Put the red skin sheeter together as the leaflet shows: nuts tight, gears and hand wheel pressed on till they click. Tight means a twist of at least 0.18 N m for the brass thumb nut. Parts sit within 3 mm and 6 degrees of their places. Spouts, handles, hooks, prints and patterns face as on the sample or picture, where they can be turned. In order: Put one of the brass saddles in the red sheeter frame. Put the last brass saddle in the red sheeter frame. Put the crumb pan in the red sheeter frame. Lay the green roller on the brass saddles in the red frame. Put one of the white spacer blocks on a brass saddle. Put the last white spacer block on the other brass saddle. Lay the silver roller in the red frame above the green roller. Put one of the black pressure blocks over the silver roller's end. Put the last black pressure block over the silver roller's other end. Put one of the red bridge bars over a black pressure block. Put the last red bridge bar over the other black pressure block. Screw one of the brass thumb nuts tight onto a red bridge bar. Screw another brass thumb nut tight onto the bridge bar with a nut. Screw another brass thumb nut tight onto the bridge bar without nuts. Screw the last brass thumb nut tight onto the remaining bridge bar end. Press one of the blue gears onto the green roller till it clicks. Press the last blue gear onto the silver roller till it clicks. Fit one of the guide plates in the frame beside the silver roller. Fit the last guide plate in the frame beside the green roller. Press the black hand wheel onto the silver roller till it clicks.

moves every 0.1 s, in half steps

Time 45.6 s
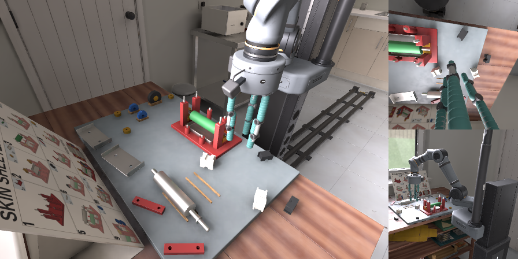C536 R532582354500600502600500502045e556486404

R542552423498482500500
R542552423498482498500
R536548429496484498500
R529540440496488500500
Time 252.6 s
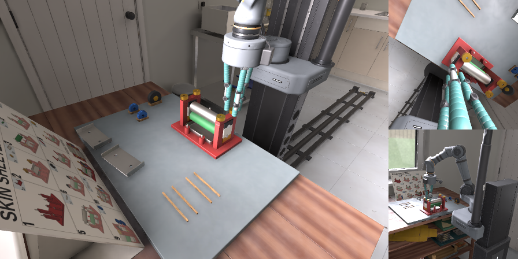C536 R529579386500600501410501457024e543477436

R500498500500606500500
R500498500500606500500
R500498500500606500500
R500498500502606500500
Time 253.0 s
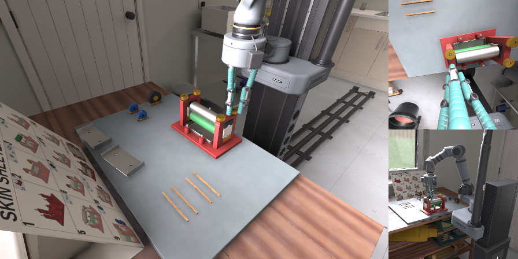C536 R529579386501600501406500534024e544476435

R500498500502606500500e502500498
R500498500500606500500
R500498500500606500500
R500498500502606502500
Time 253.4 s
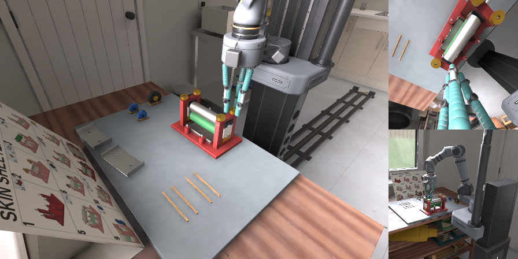C536 R529579386501600501450500587024e545476435

R500498500502606502500
R500498500500606500500
R500498500500606500500
R500498500500606502500
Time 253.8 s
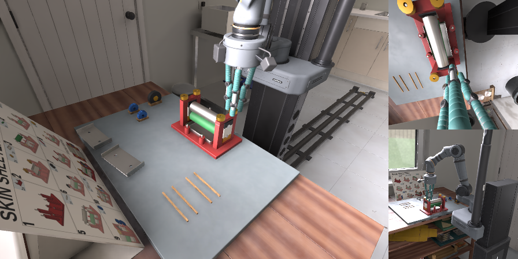C536 R529579386501600501537499593024e548476433

R500498500500608502500
R500498500500608500500
R498498500502606500500
R498498500502602502500
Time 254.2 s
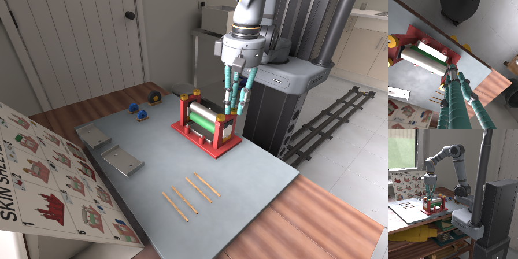C536 R529579386501600500593499538024e551475432

R498498500500588502500
R498498500500570502500
R498498500500542500500
hold
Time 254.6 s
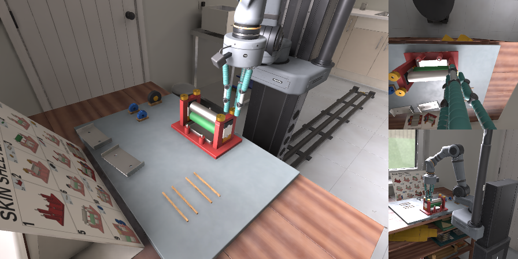C536 R529579386500600500599500489024e553475431

hold
R498498500500502500510
hold
hold
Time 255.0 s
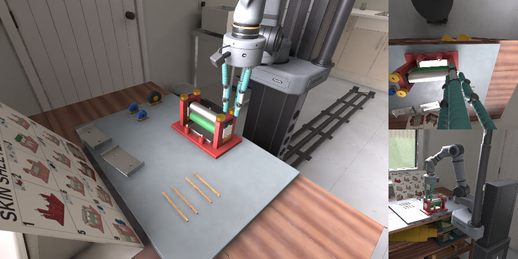C536 R529579386500600500599500487030e553475431

hold
hold
hold
R500490502
R498478502500500498523
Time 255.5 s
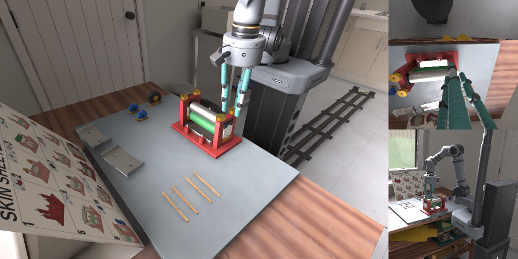C536 R529578386501600500599500487034e553475432

R489474505500498500500
R475478511500496500500e486498516
R450488520500494500500e469500514
R427496528502492502500
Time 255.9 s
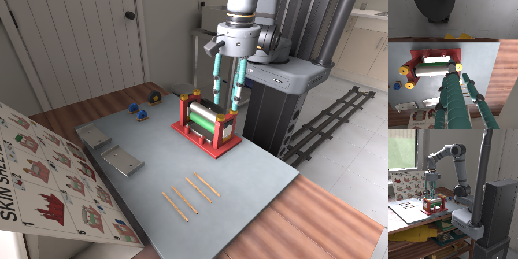C536 R523573389501600500599499490055e550475435

R409500534502490502500
R402500537502488502500
R400500540502488502500
R400502538502488502500
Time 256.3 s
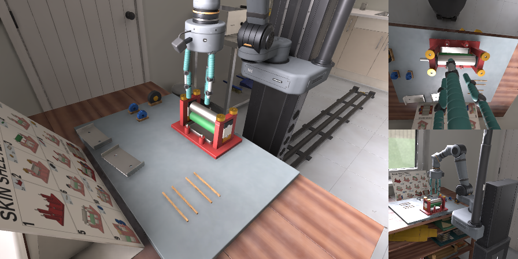C536 R503573396500600502600500498057e539476436

R400506538502488502500
R400512538502486504500
R404528537502488504500
R407544535502490504500
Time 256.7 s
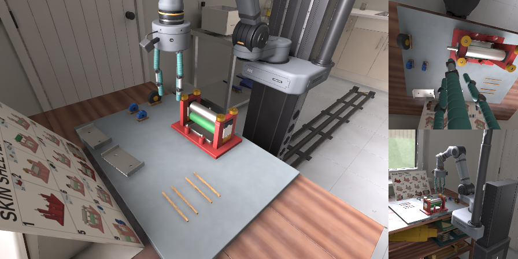C536 R481576405499600504600501508057e525481436

R413558532502490504500
R417564532500488502500
R423564529500490502500
R430560526500492504500
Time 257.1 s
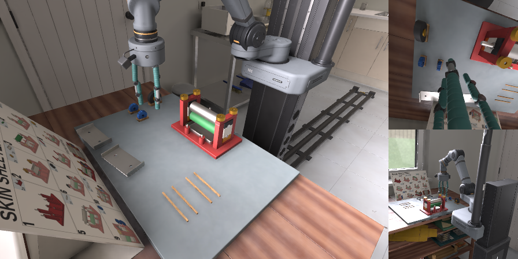C536 R463590412498600505599501516057e509489436

R453542515500494504500
R477522507
R492508501
hold
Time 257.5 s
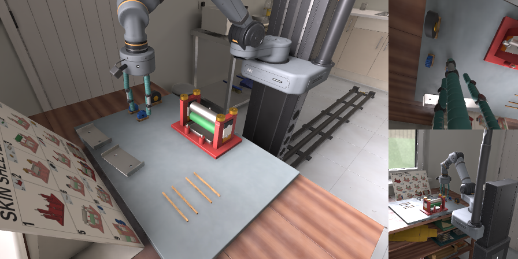C536 R456596414497600506598502519057e504494436

hold
hold
R500506496
R500516496500502502500
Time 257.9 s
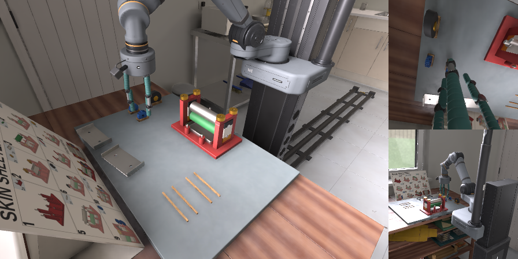C536 R456597414496600505598503518057e504494435

R500530496
R500540498
R500534500
R500520500500500500472
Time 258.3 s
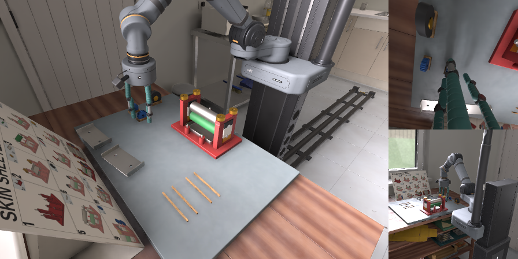C536 R456604414496600506598503518057e502497433

R500508500
R500504500
hold
hold
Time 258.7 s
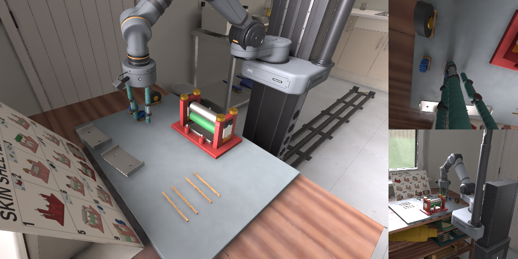C536 R456605414496600506598503518040e501497433

hold
hold
hold
R500494498
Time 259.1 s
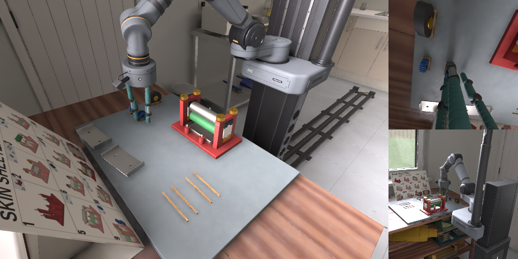C536 R456605414496600506598503518039e501497433

R500484500500498500500
R504464500500488500500
R508444503500474498500
R515430506502456496500
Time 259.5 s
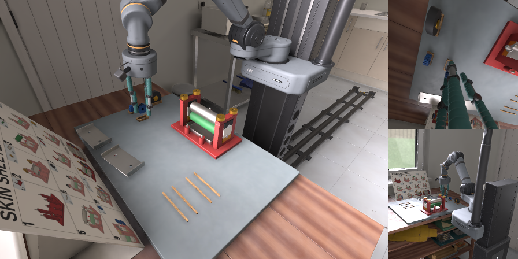C536 R457596414496600505595503531039e504493435

R519428510501440494500
R521438510501430494500
R523454509501424494500
R523476509501424494500
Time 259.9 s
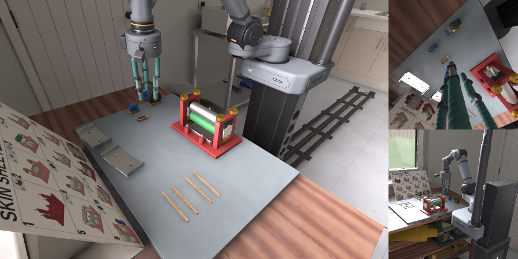C536 R462583416497600504565499576039e510487441

R523492509499424494500
R523500509499422494500
R523502511499422494500
R523500509500424496500
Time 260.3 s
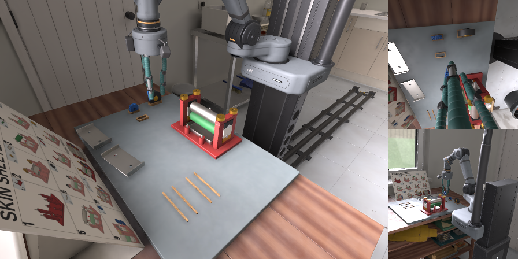C536 R467583418499600502513498599039e513484445

R523500509498424496500
R523500509498424496500
R523500509498422496500e507494525
R525500509498422496500
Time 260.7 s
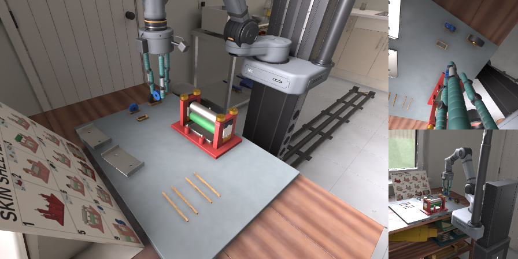C536 R472583420501600500456500590039e515482449

R523500511498424498500
R523500509496424498500
R523500509496424498500
R523500511496424498500
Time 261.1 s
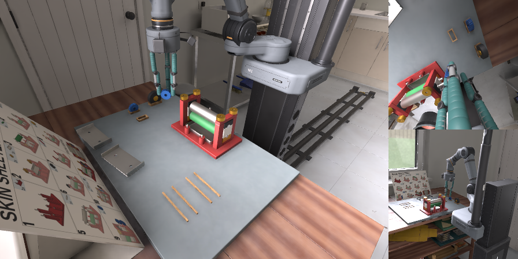C536 R477583422502600498414503551039e517481454

R523502509496422498500
R523510507496422498500
R521524510496426500500
R519544508496438500500
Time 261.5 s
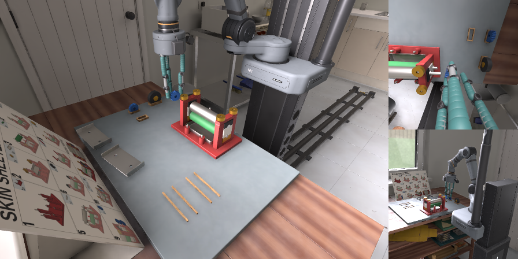C536 R482587424504600496400504497039e518480457

R515556506496452500500
R508546503498470500500
R504528502498486500500
R504516498
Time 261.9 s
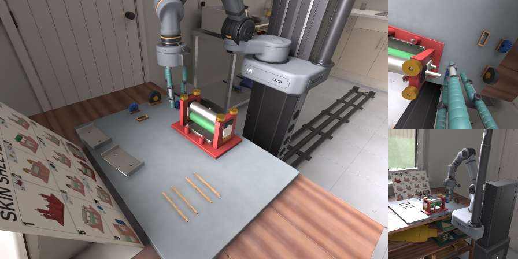C536 R484596425505600496403504478039e515482456

R505512493
R513508487
R516504482
R514502484
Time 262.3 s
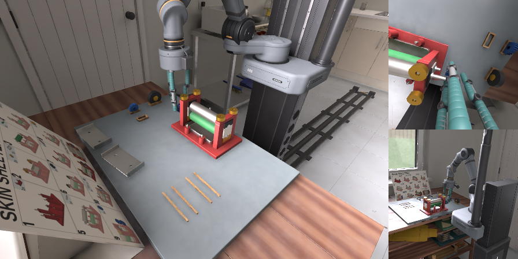C536 R487597422505600495403504478039e515483454

R509500489
R504500496
hold
hold
R504500500
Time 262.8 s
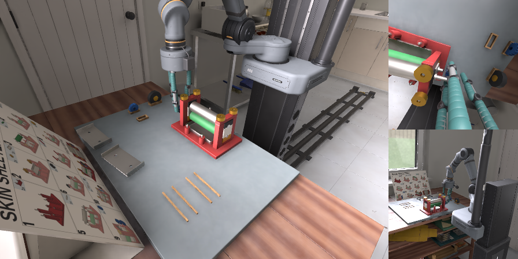C536 R488597421505600495403504478039e516483453

R506500499500502500500
R506500497
R504500498
R505500493
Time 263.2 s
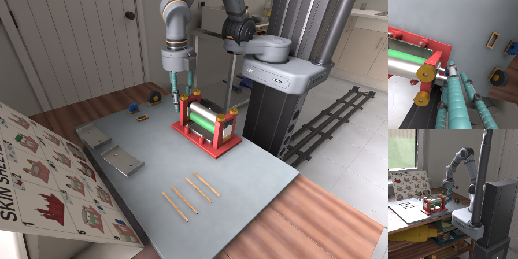C536 R489597421505600495402504479039e517482453

R507500491
R509500491
R507500493
R507500491
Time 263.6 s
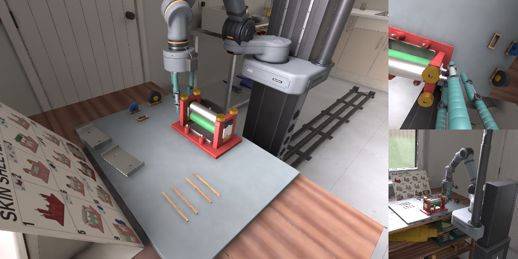C536 R490597419505600495402503479039e517482452

R509500491
hold
R502500498
R504500496
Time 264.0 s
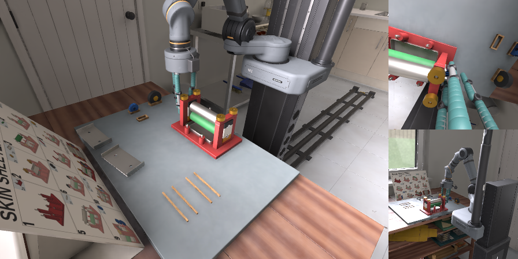C536 R491597418505600495402504479039e518482451

R507500493
R507500493
hold
hold
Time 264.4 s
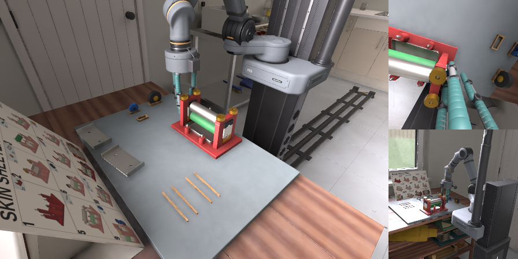C536 R491597418504600495402503479039e518482451

R506500495
R504500498
R498500502
R495500507
R493500509
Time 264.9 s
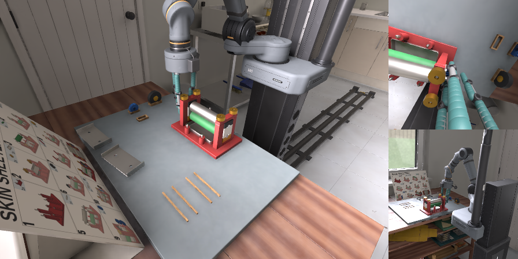C536 R491597418505600495402504479039e518482451

R493500509
hold
hold
R500500500
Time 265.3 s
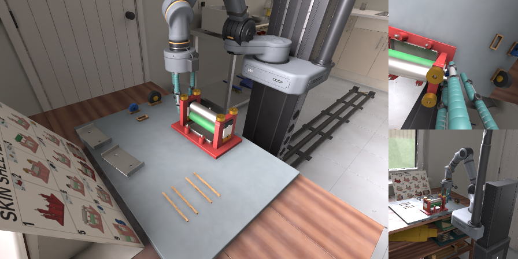C536 R491597418505600495402504479039e518482451

R502500498
hold
R502500498500500500510
R502500498500500500509
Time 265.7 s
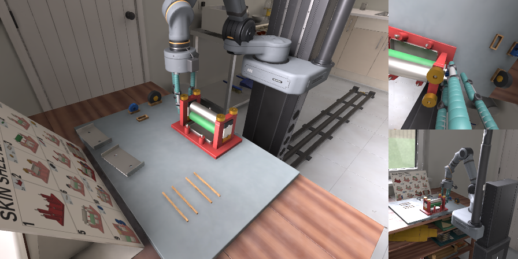C536 R491597418505600495402504479042e518482451

hold
hold
hold
hold
R495492507
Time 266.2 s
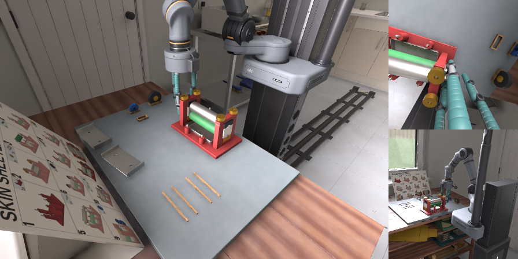C536 R491597418505600495402504478049e518482451

R489480511
R491456511
R498434504
R502420500
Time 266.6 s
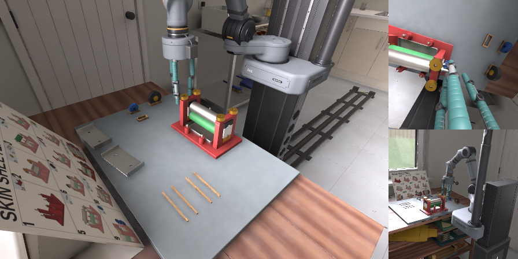C536 R490586420505600495402503479049e521479456

R500422500502500500508
R494440503
R484460504500500498500
R461480508
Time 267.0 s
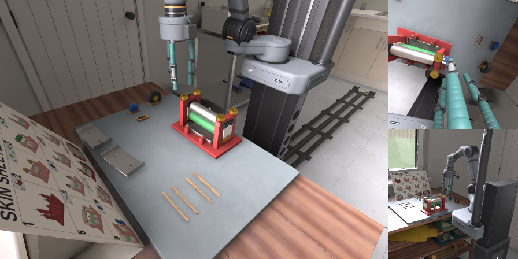C536 R487574420505600495402504479057e525477460

R436496517498500498500
R414512524498502496500
R404522525498502496500
R402538525498502498500
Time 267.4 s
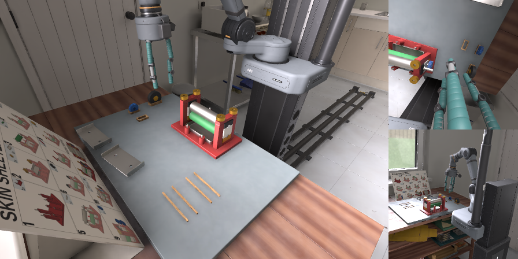C536 R468577425508599493402506479057e513482459

R406550525496502500500
R410558524496502500500
R412560522496502500500
R416560520498502500500
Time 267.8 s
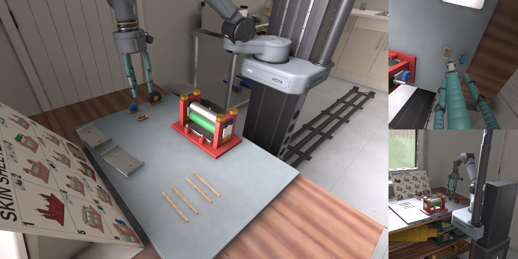C536 R449590430510599491402508481057e496495458

R428554518498502500500
R451536512
R474518505498500502500
R490504499
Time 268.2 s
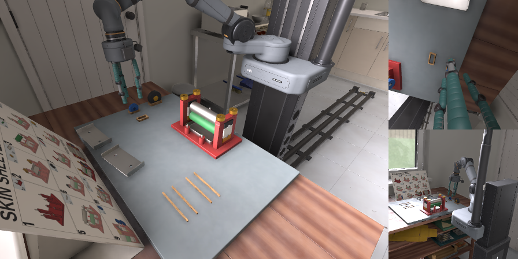C536 R440597433511599490402509481057e486505458

hold
hold
hold
R500508500500498502500
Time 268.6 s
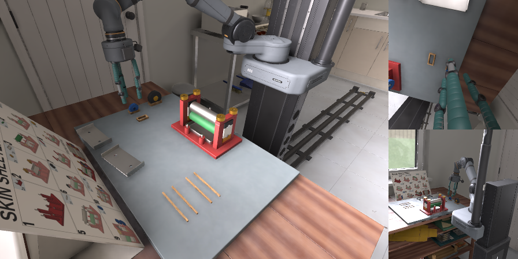C536 R440597433510599490402508481057e486505458

R500516498
R500530498500498500500
R500540500
R500534500
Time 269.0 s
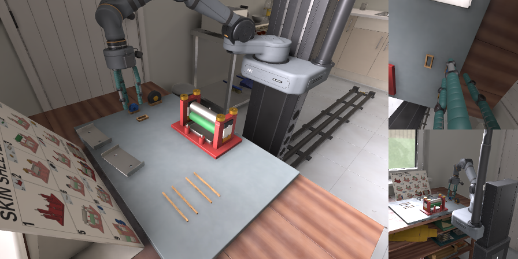C536 R440604433510599490402508479057e485508458

R498520500500500502472
R500510500
hold
R500502500
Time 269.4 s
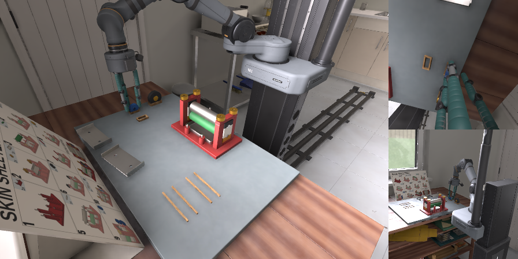C536 R440605432509599490402507479041e484508457

hold
hold
hold
hold
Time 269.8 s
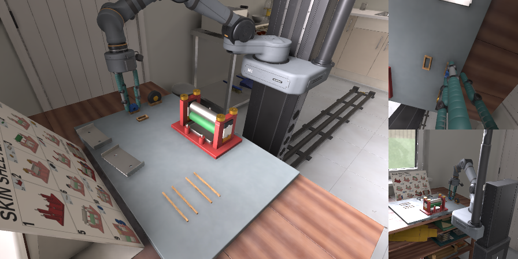C536 R440605432509599490402507479039e484508457

R500496500
R504486500
R516464496
R532444494
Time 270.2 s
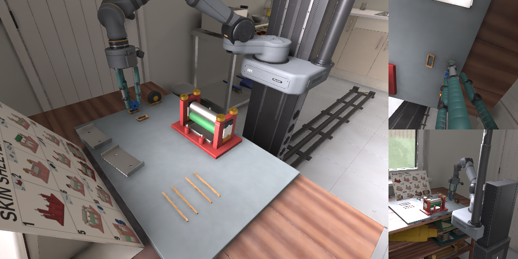C536 R442600432509599490402506479039e486506458

R555436490
R575440489
R591454486500498498500
R601472483
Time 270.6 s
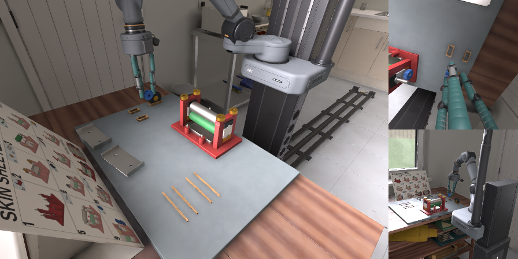C536 R459589429508599490402505479039e499491459

R603488482
R601498483e557466508
R591504484500498496500
R575504489
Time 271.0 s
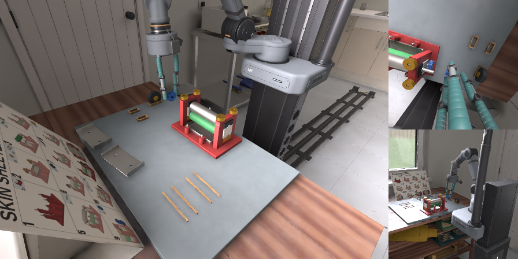C536 R479588426509599490403506478039e513483461

R547504493500498498500
R524504495
hold
hold
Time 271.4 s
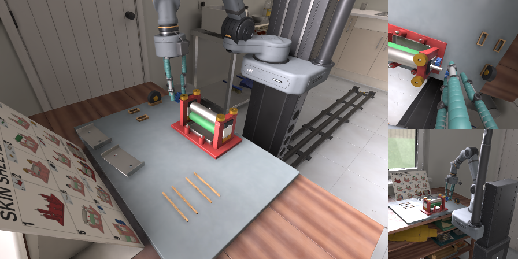C536 R484589425509599490403507477039e516481461

R500500500
hold
hold
R506500495500502500500
R509498489500504500500
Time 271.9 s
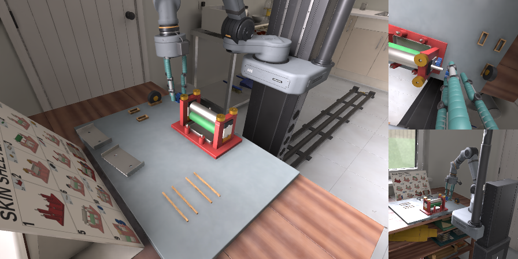C536 R485589425509599490403507478039e516481461

R511498487
R511500489
R511502489
R511500489
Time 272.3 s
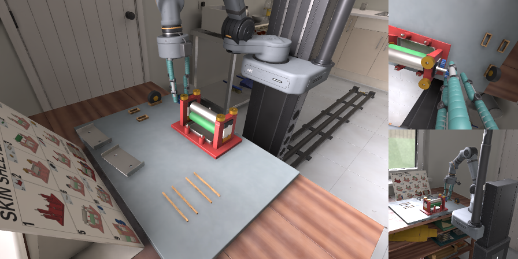C536 R487589422509599490402507479039e518480459

R507500491
hold
R500500500
hold
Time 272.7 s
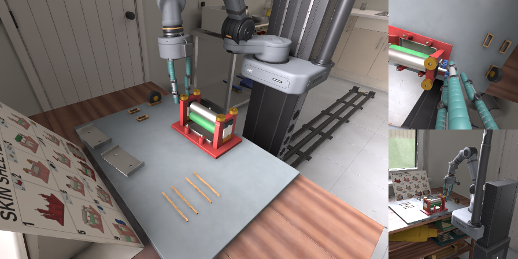C536 R488589421509599490402507479039e518480459

hold
R504500498
R505500493
R511500489
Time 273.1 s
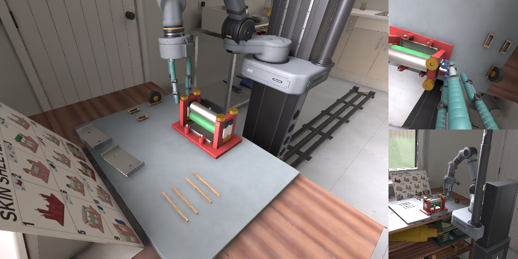C536 R489589420509599490402507479039e518480459

R514500484
R513500487
R507500493
R504500498
